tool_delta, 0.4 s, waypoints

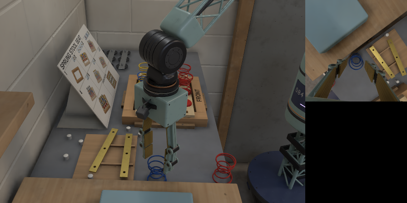R 31 628 656, 0 100 0, -70 0 72, 75. Base. Camera 1575, 1 55 84, 100 -2 0

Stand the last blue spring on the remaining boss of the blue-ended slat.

R500500503499500501481 B500500500
